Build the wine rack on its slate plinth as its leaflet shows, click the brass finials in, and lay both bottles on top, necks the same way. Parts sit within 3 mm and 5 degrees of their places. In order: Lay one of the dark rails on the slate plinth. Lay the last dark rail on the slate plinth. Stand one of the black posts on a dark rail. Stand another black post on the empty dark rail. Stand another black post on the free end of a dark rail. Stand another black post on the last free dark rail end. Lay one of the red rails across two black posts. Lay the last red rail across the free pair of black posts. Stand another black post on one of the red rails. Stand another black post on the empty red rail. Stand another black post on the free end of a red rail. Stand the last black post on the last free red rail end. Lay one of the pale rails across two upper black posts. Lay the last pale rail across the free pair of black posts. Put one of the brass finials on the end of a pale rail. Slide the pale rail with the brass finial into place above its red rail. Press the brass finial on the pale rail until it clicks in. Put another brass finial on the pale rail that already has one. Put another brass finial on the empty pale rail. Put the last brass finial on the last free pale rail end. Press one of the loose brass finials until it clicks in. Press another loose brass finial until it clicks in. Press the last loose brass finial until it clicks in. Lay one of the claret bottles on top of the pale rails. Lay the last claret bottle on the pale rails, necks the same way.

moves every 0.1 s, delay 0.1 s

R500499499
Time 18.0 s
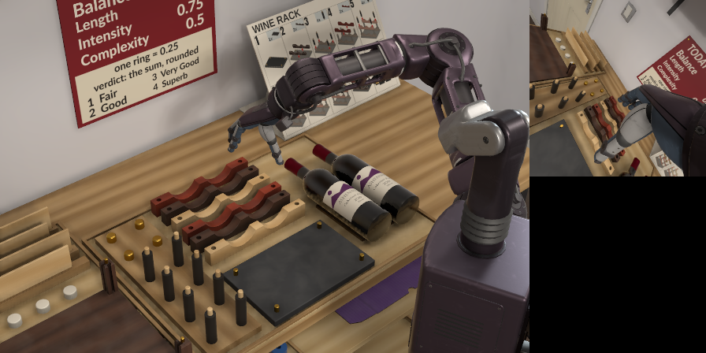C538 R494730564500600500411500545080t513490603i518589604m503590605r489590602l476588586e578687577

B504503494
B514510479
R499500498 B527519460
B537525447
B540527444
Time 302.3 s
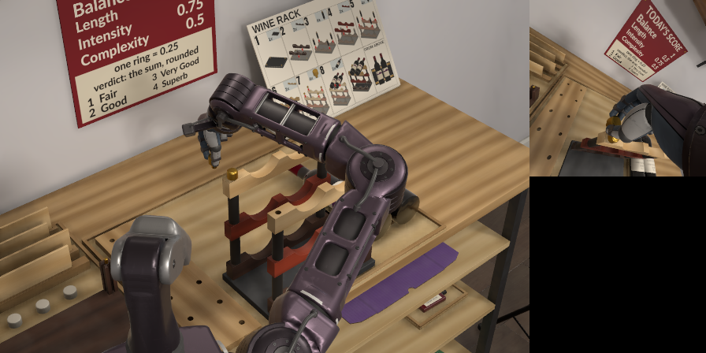C538 R474721550500600500464500593012t513525604i520549605m505552605r492535547l482535543e539690491

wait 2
B496498500
B486491501
B472483501
B460476501
Rt500513496i499495499m500494498r500501499 B455473501
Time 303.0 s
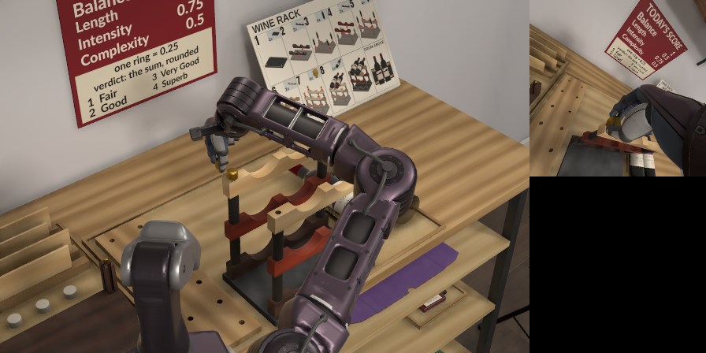C538 R483722544500600500463500593012t513525604i520549605m505552605r492535547l482535543e548691485

Rt499510497i500496499 B458474502
B469481502
B485491501
hold
hold
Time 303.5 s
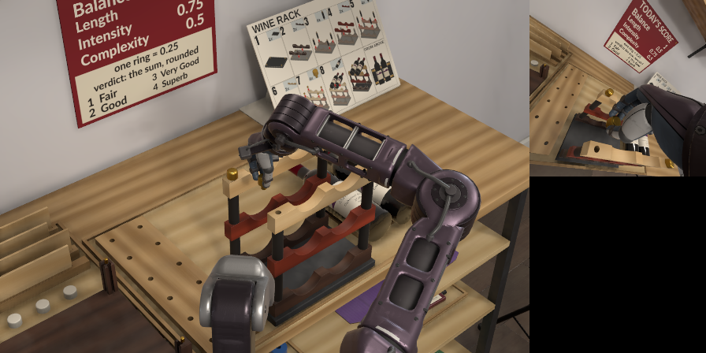C538 R496721534500600500463500593013t511525604i520549605m505552606r492536547l482535543e559690477

Rt501511496
Ri499495498
Rt502512496m500493497
hold
R498499499
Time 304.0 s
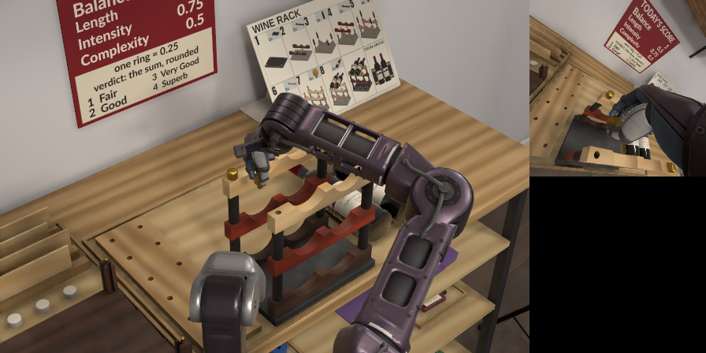C538 R495721535500600500463500593013t512525604i520549605m505552606r492536547l482535543e559690477

Rt502513497m500492497
hold
Rt502513496i498494498
R500499498t501514496
R504499494500499500500m500492496
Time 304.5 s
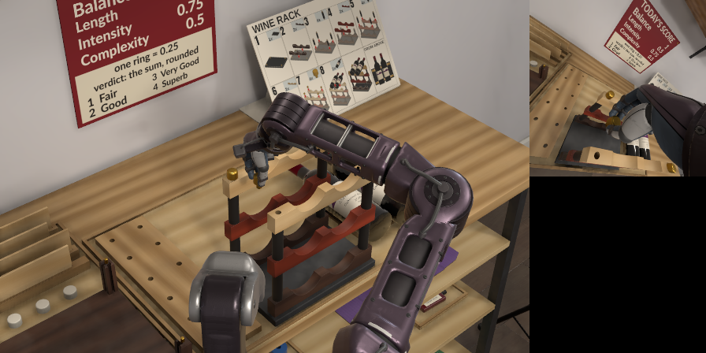C538 R495721535500600500463500593013t512525604i520549605m505552606r492536547l482535543e559690477

R509498489500498500500
R515498484500497500500t502514496e519500487
R519499482500497499500e521501485
R516506484500497499500t502512496i499495498m500493497e519505488
R509515489t501511497i499496499m500494498e514509493
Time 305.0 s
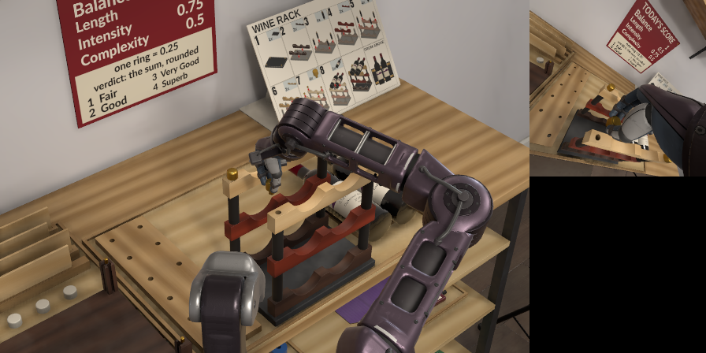C538 R502722529501600500459500591013t513525604i520549605m506552605r492536547l482535543e567692472

R503518495e509510497
R500515498e505508499
R499508499
hold
hold
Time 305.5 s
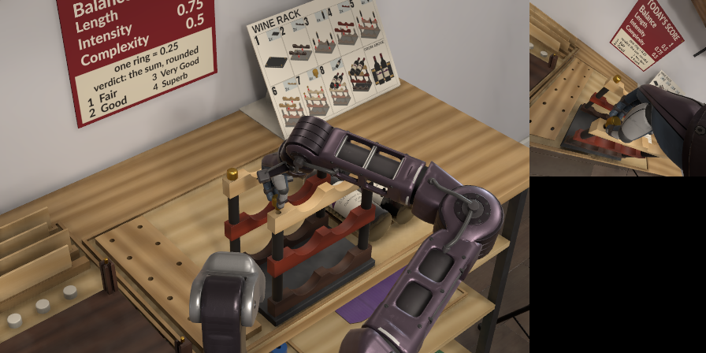C538 R503728528501600500459500591013t513525604i520550605m506552606r492536547l482535543e569694472

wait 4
R499500499
R500502499
R500503499
R500503499
R499502499
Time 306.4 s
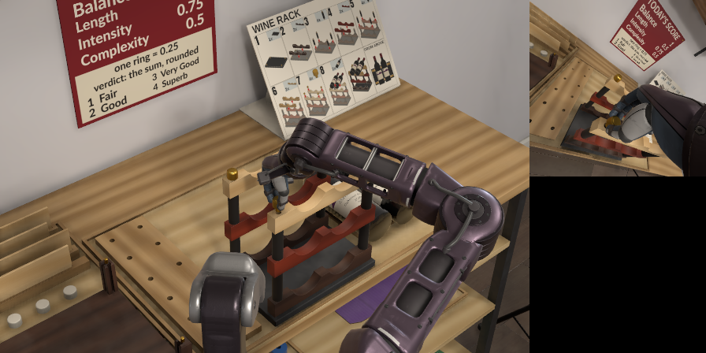C538 R503729528501600500459500591013t513525604i520550605m506552606r492536547l482535543e570695472

R499502499
R499502499
R499502499
R499503499
R499503499
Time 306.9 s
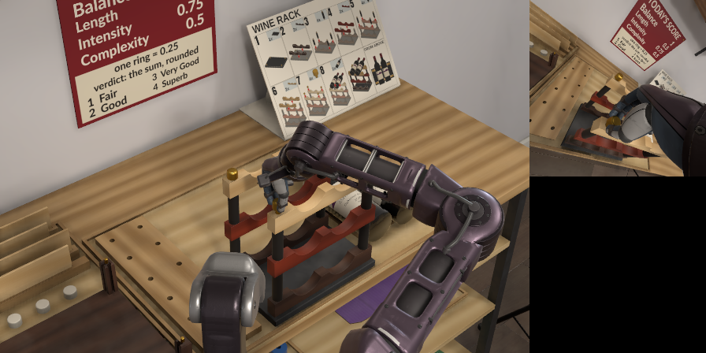C538 R503730528501600500459500591013t513525604i520550605m506552606r492536547l482535543e570696472

R499504499
R499504499
R499503499
hold
hold
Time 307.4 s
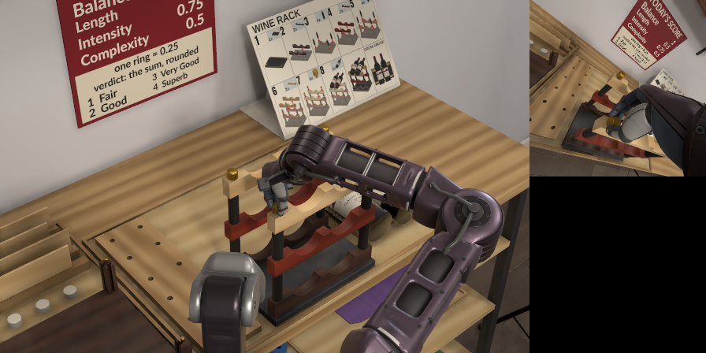C538 R503732528501600500459500591013t513525604i520550605m506552606r492536547l482535543e570696472

hold
Rt500505499i500498500m500496499
R499498499500499500500t500501500i500499500m500499500
Rt500498500i500502500m500502500
Rt500496500i500504500m500504500
R499497499t500491499i501513499m500510499r500500501l500500501
R499494499t500492500i500511500r500497503l501497503
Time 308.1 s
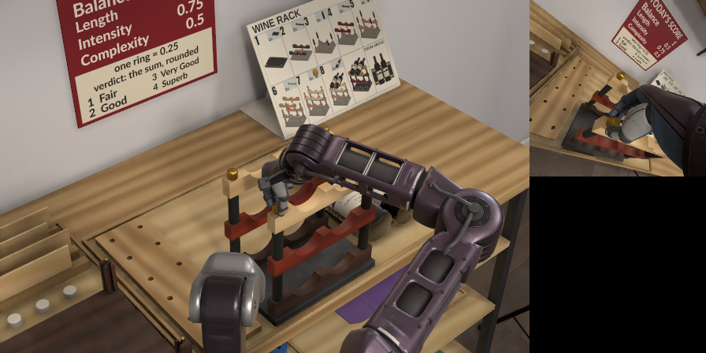C538 R503732528501600500458500591019t513522605i520553606m506555606r492536547l482535543e570696472

R499490498t500495500r500498505l500499503
R499486498500501500500t500499500m499502500r500499503l501498505
R499484499m499500500r500500502
R499485499r500501503l500499503
R499487499
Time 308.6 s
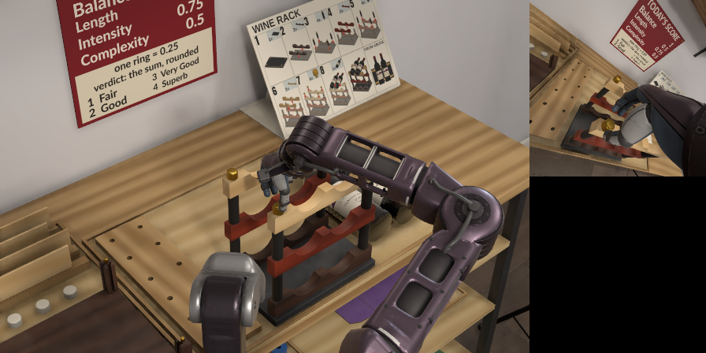C538 R503726528501600500459500591034t513516604i520562606m505563605r492534551l482533548e569694472

R499490499r500500503l500500502
R499494499
hold
Rr500499501
hold
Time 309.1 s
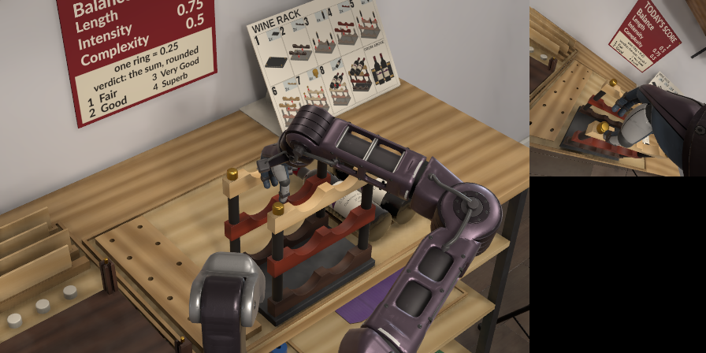C538 R503723528501600500459500591034t513516604i520562606m505563605r492533555l482533550e569693472

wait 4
R499500499
hold
hold
Rt504502501i500503500
Rt523513499i501519499m500511502r500500506l500500501
Rt540531489i502536492m500532501r498507527l500499511
Rt541547474i502548481m499551492r495541545l494517533
Rt520554463i501537480m499550482r492578528l486554532
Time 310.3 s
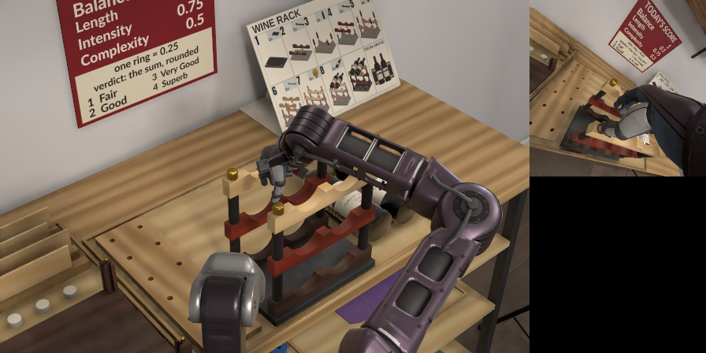C538 R503723528501600500459500591039t543533601i521587603m505582608r492534572l482531556e569693472

Rt497545466m499531484r494577504l484566513
Rt489527479i500508493r499553482l487555490
Rt494511490i500505495m499507494
Rt496504497m499506495r501509492l500508493
R499502500502500501500t496503499i500503497m500505495l501503497
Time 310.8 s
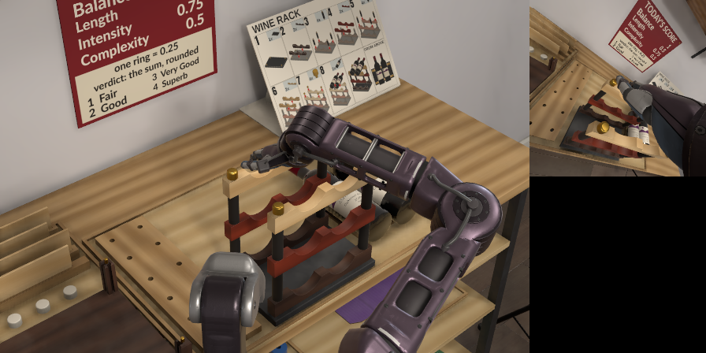C538 R503723528501600500459500591024t551585563i522618583m504625590r485619584l465601574e569693472

R498505500504499502500t496502500l501502498
R496511501508499503500t497501501m500502497
R494516502512498505500t499500500m500502497
R492521504515498507500m500502497
R491522504516498508500
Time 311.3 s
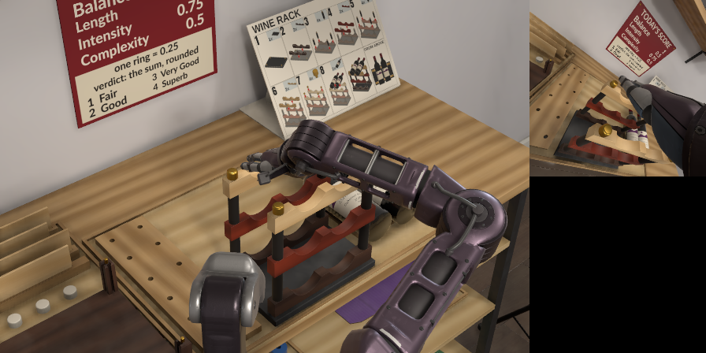C538 R501728529495599512457487589024t546587563i522621581m504627588r485622582l467603572e573699471

R491522503516498509500
R492520502515497508500
R494518502513498507500e509513495
R495516502510498505500e506511497
R496517501507499503500e503509499
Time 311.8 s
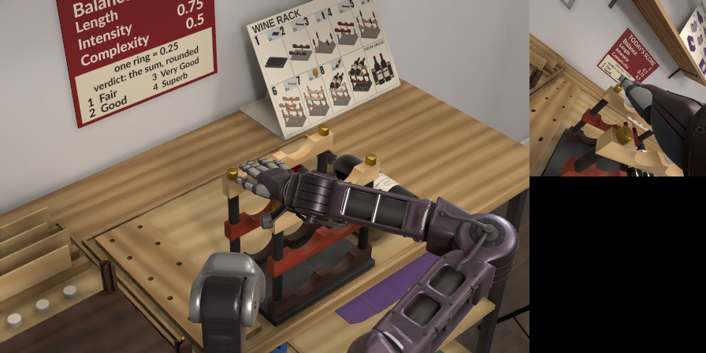C538 R498738532482592535458461582024t547587562i522621581m504626589r485622582l467603571e577706469

R497519499
R498518499501500501500
R499514499
R500509499
hold
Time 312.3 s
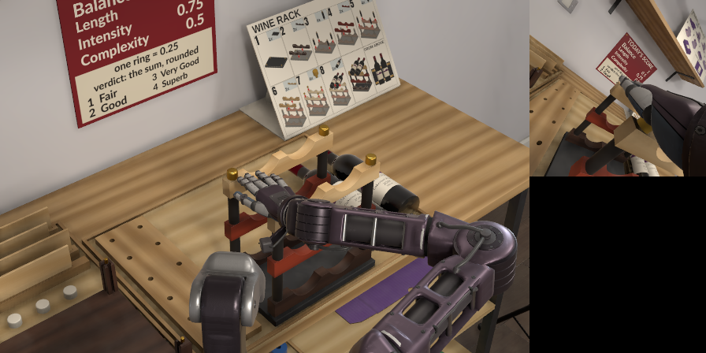C538 R497746532480590538458457580024t547587562i522621581m504626589r485622582l467603571e577710469

hold
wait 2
R499502499
R499505499
R499508499
R499508499
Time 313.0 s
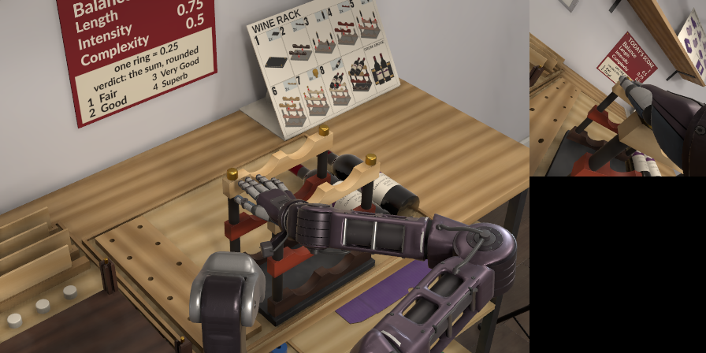C538 R497747532480590538458457580024t547587562i522621581m504626589r485622582l467603571e577710469

R499509499
R499511500
R499513500
R500515500
R500516501
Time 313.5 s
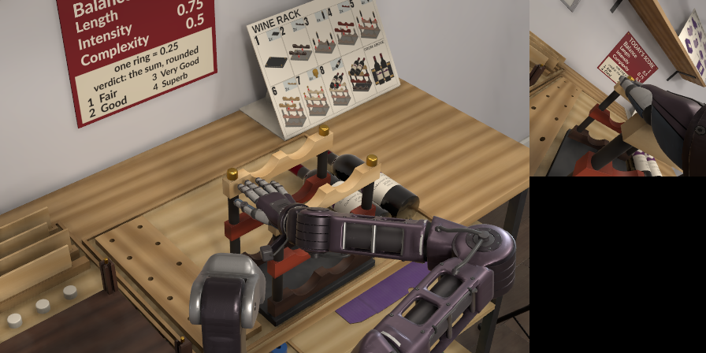C538 R497748531480590539457456579024t547587562i522621581m504627589r485622582l467603571e577710470

R500517502
R499518503
hold
hold
R500518503
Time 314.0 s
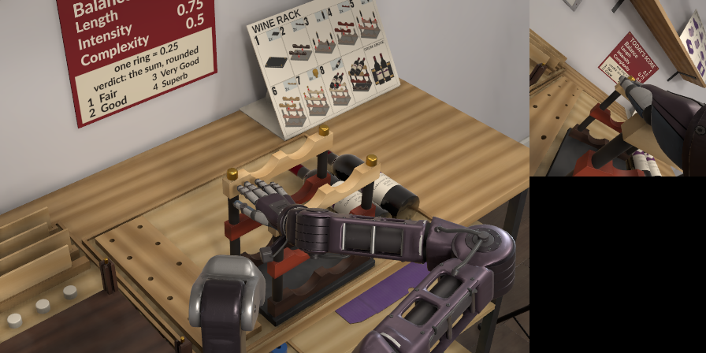C538 R497748531481590539457457579024t547587562i522621581m504627589r485622582l467603571e577710470

hold
hold
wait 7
R500512502
R500507502
R500502503
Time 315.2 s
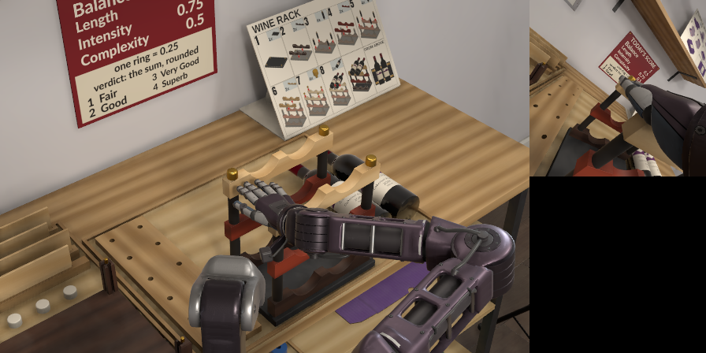C538 R497749531481591538457458580024t547587562i522621581m504627588r485622582l467603571e577710470

R500495502
R500482501
R498470502501501501500
R493467508501504501500
R485475517501508501500m500502497
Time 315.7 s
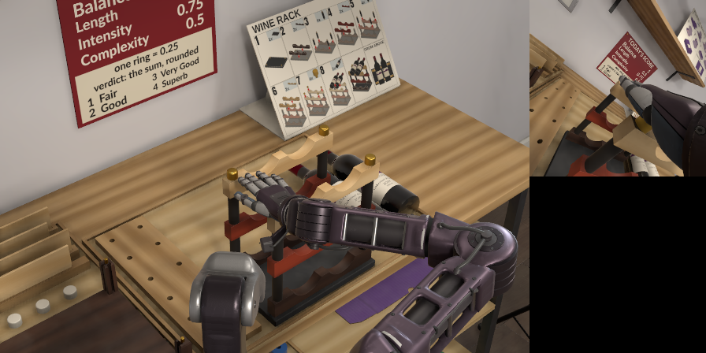C538 R497741532480590538458457580024t547587562i522621581m504627588r485622582l467603571e576708470

R476486531500513501500e464479526
R469494542500517500500
R467499546500520500500
R468501545501520501500
R473505537501517501500
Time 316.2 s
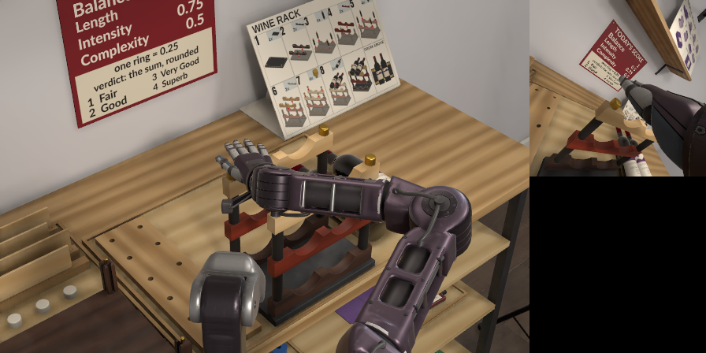C538 R485736550490590541480457588024t547587562i522621581m504627589r485622582l467603571e553699484

R479510528501512501500
R488517515501507500500
R496521506
R500519500501501500500
R500514499
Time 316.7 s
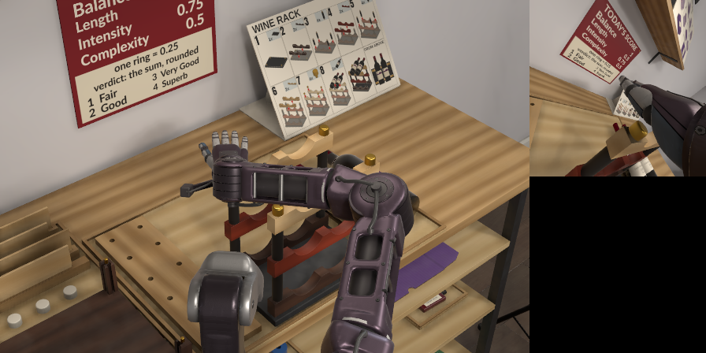C538 R478743560495590543493457590024t547587562i522621581m504627589r485622582l467603571e541703489

R499507498
hold
hold
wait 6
R500500499
R500503498
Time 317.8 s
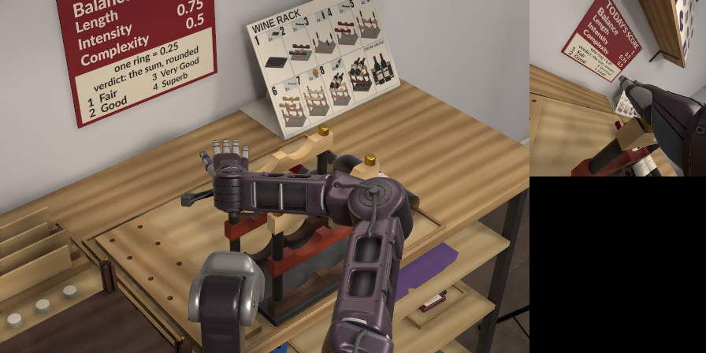C538 R478746560495590543494456590024t547587562i522621581m504627588r485622582l467603571e541704489

R500506498
R499508498
R499508498
R499509498
R499511499
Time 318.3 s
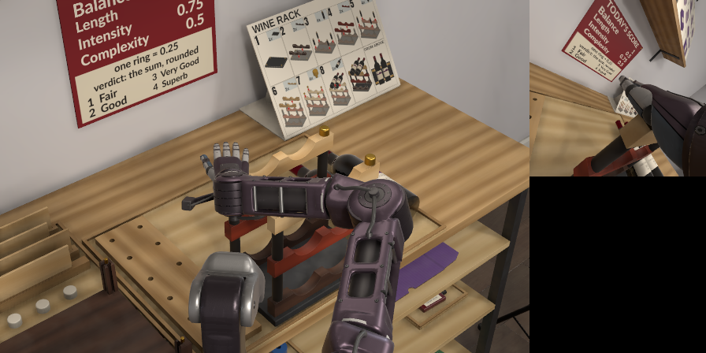C538 R478748559495590544494456590024t547587562i522621581m504627588r485622582l467603571e541705489

R499513500
R499515500
R499517500
R499518500
R499519502
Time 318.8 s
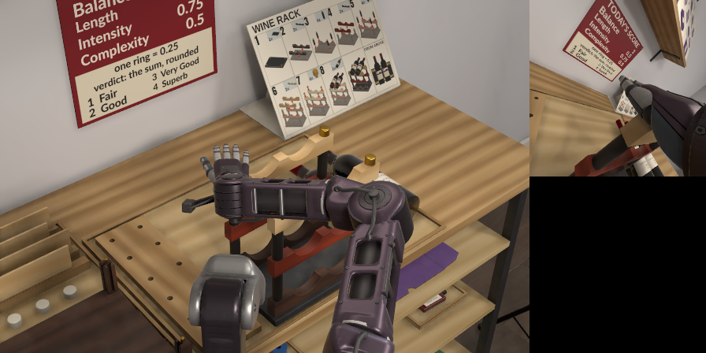C538 R478748559495590543493456590024t547587562i522621581m504627588r485622582l467603571e541706489

R499520502
hold
R498520503
hold
hold
hold
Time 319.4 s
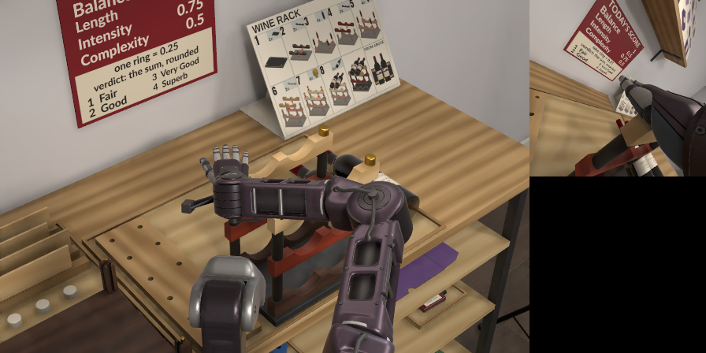C538 R478748558496590543493457590024t547587562i522621581m504627588r485622582l467603571e541706489

R499516503
R499511503
R499505503
R499498502
R499486501
R500475500
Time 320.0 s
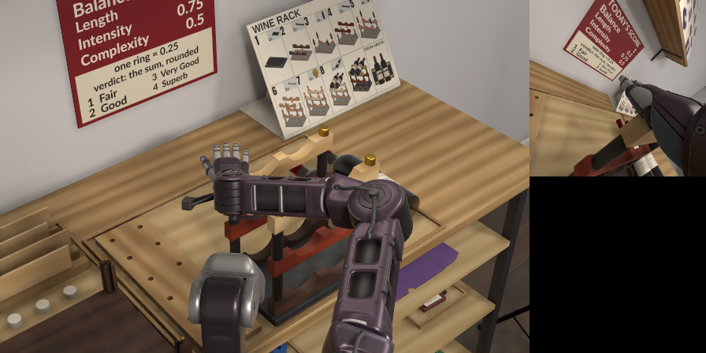C538 R478747560496591542493458590024t547587562i522621581m504627588r485622582l467603571e541705489

R507469500
R518473500m500502497
R534483504
R547492507
R556498508
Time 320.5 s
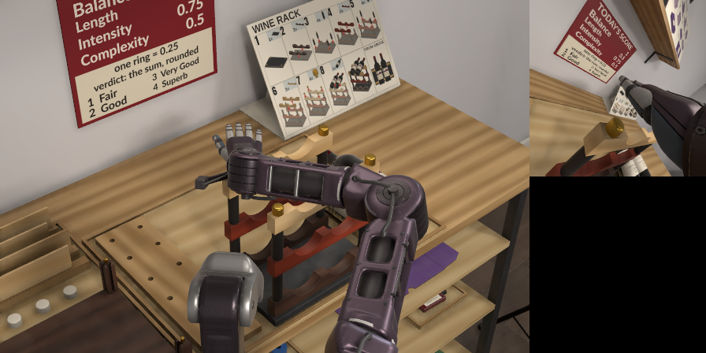C538 R489736562495590543494456590024t547587562i522621581m504627588r485622582l467603571e551702485

R558500508m500502497
R560500508e536506481
R559499509500500499500
R559499509
R558499509
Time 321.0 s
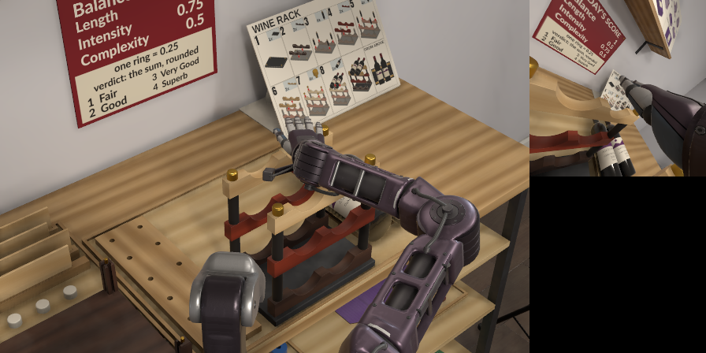C538 R518736567495590543493457590024t547587562i522621581m504627589r485622582l467603571e568705477

R557500508
R553500508
R542505506
R531511504
R517518502
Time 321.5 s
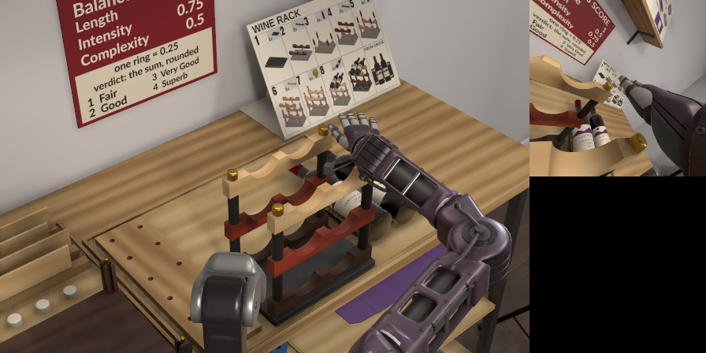C538 R541739570495590543493457590024t547587562i522621581m504627589r485622582l467603571e576709471

R506521500
R500519499
R498513499
R499506499
hold
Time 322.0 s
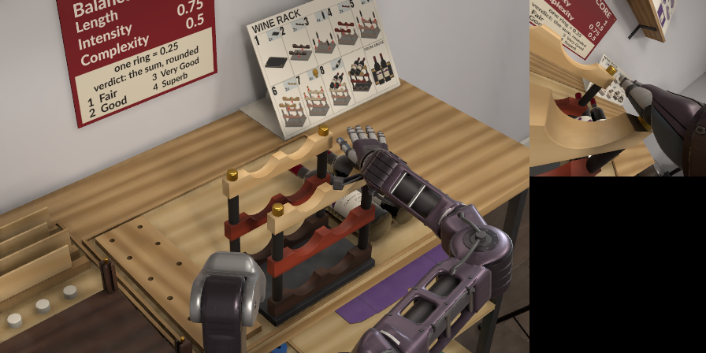C538 R543746571496590543493457590024t547587562i522621581m504627589r485622582l467603571e576712470

R499500499
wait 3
R499500498
R499502498
R499505498
R499507499
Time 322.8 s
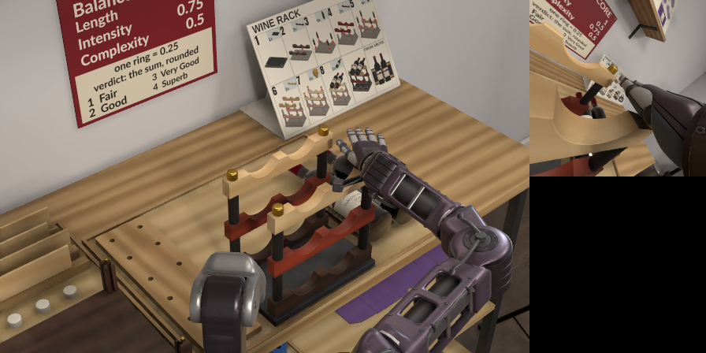C538 R543747571496590543493456590024t547587562i522621581m504627588r485622582l467603571e576712470

R499508499
R499510499
R500512499
R500514500
R500516501500501500500
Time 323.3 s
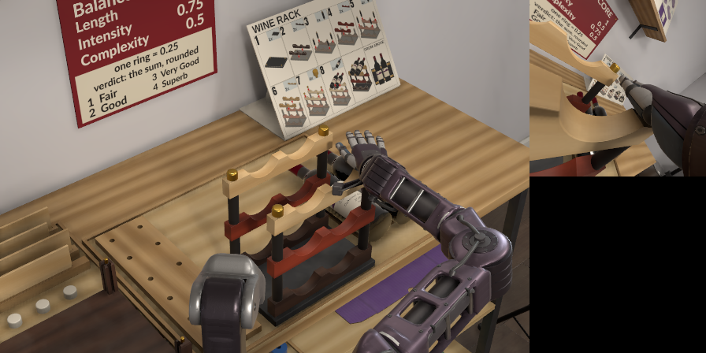C538 R543748570495590543493456590024t547587562i522621581m504627588r485622582l467603571e576713471

R500517501
R500518502
R501519502
hold
R501519503
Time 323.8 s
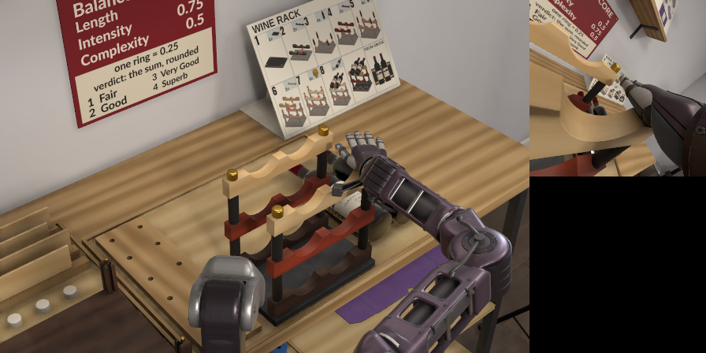C538 R543748569495590543493457590024t547587562i522621581m504627588r485622582l467603571e576713471

hold
hold
hold
R501515503
R501510503
R501504504
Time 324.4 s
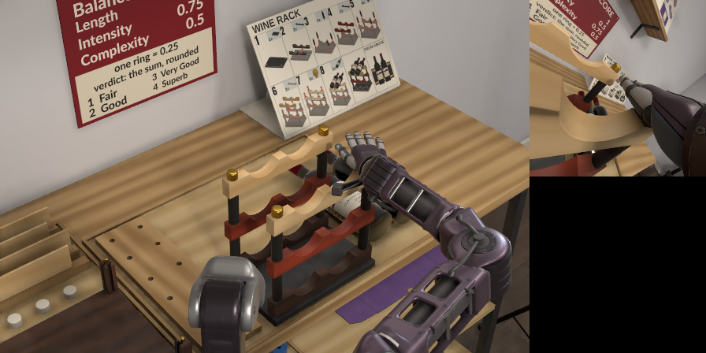C538 R542748570496591542492458590024t547587562i522621581m504627588r485622582l467603571e576712471

R501497503
R501485502500502500500
R499472500497504500500
R492462496492507501500
R485460490488510501500
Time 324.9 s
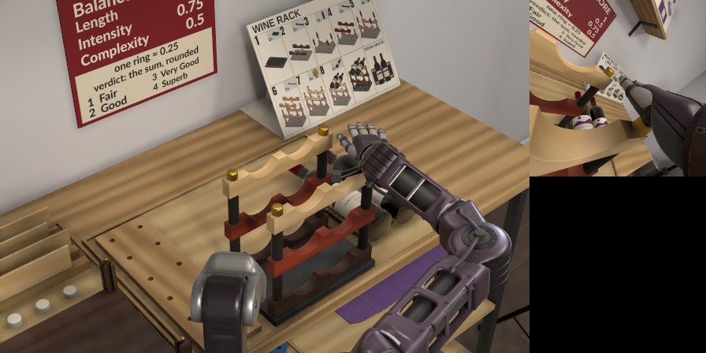C538 R542740570498593538497462593024t547587562i522621581m504627588r485622582l467603571e575709472

R477461486485512500500
R473466483484512500500m500502497
R474471484486510500500e475473512
R478476486488509500500
R484482490491506500500
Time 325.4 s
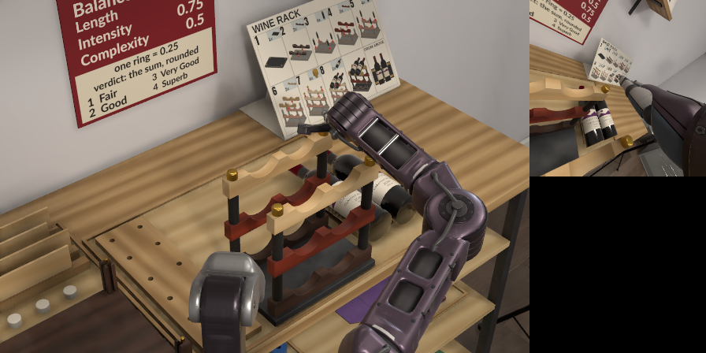C538 R532724563502599515515485598024t547587562i522621581m504627588r485622582l467603571e564697477

R489489493494504500500m500502497
R495495496497502500500
hold
hold
hold
Rt503499501i500498502
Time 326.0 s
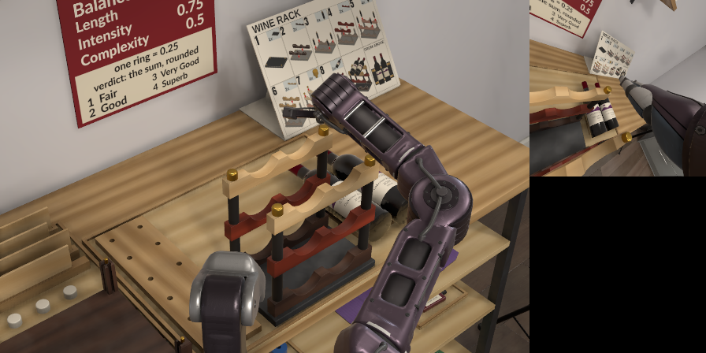C538 R529722561502600509519491598024t547587562i522621581m504627589r485622582l467603571e560694478

Rt516484510i499492509m500499500r500498502
Rt518460525i497484515m500488509r501492508l501498503
Rt500436538i496477518m500475515r503484513l505493508
Rt464423534i497477514m500467513r503477515l508487512
Rt454437520i498483509m500475507r503477513l508487511
Rt463461505r502483508
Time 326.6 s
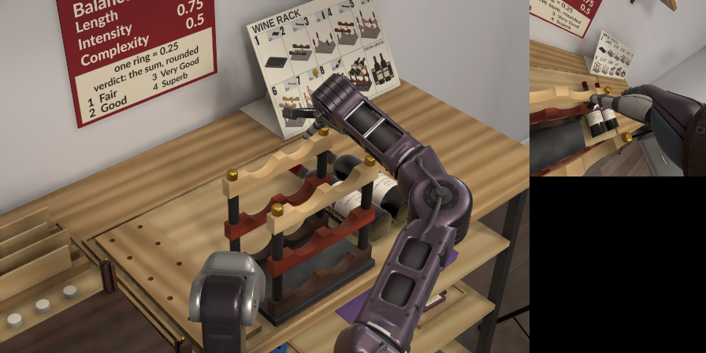C538 R529722561502600509519491598066t545518604i518595602m504598604r488603597l473594581e560694478

Rt482481498
Rt491492498
Rt494497499l501499501
R499497498
R499493498e500493500
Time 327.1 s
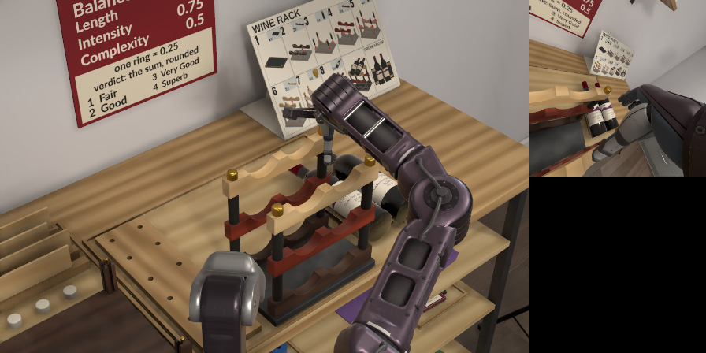C538 R529722561502600509519491598080t514490603i518590604m504590605r490590602l476588585e560694478

R499486499e500486500
R499478499e500479500
R499473498e500477500
R499471498e499476500
R499474499e500477500
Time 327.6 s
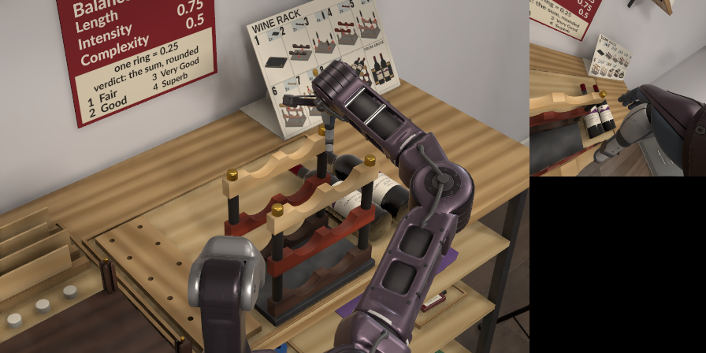C538 R529713561502600509519491598080t513490603i518590604m504590605r490590602l476588586e560685478

R499476499e500477500
R499476499e501477500
R499474498e501476500
R499475498e501476500
R499475498e501476500
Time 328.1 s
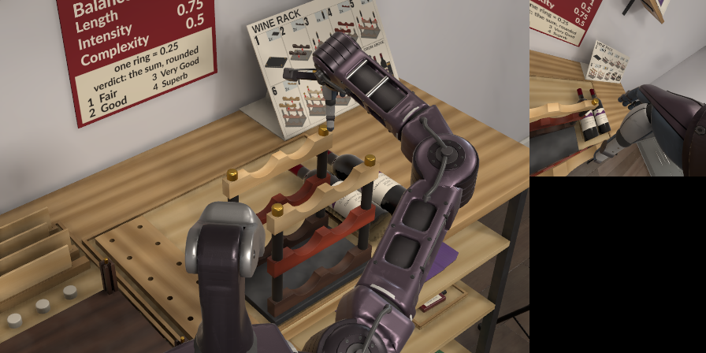C538 R529701561502600509519491598080t513490603i518590604m504590605r490590602l476588586e560673478

R500475499e500476500
R500476499e500477500
R499476499e500478500
R499478498e501478500
R499483498e502480500
